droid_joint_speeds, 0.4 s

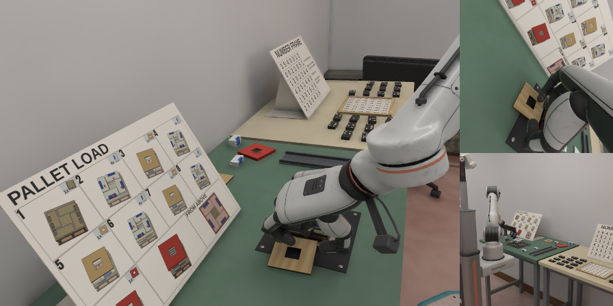R joints -50 29 105 -74 55 69, 541 348 28, 4 -34 -94, 100 6 2, 25, tips 24 34 155, 24 99 157, 9 62 105, -14 57 93, -30 55 84. Torso joints 479. Base. Camera 419 872 483, 41 -81 -42, -90 -42 -9

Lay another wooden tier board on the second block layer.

[-0.01, 0.02, -0.01, -0.02, 0.00, 0.02, 0.82, 0.000, 0.007, -0.001, 0.000, -0.005, 0.000, 0.000, 0.000, 0.000, 0.000, 0.000, 0.000, 0.000, 0.000, 0.000, 0.000, 0.000, 0.000, 0.000]
